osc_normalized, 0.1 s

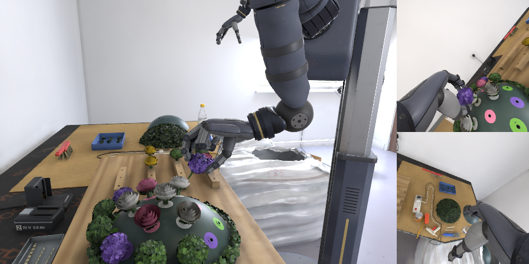R 456 -394 603, 0 0 -100, 100 0 0, 96, tips 15 -12 123, 21 106 124, 4 106 125, -13 107 122, -28 104 102. L 269 500 269, 48 24 -84, -85 -10 -52, 36, tips 15 -20 124, 24 -70 125, 6 -70 125, -10 -43 56, -22 -42 51. Base. Camera 71 1004 471, 36 -90 -24, -93 -37 1

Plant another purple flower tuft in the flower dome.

[0.000, 0.000, 0.000, 0.000, 0.000, 0.000, -1.00, 0.000, 0.000, 0.000, 0.000, 0.000, 0.000, 0.000, 0.000, 0.000, 0.000, 0.000, 0.000, 0.000, 0.000, 0.000, -0.119, 0.081, -0.031, -0.012, -0.035, 0.005, 0.56, 0.000, 0.000, 0.000, 0.000, 0.000, 0.000, 0.000, 0.000, 0.000, 0.000, 0.000, 0.000, 0.000, 0.000, 0.000, 0.000, 0.000, 0.000]
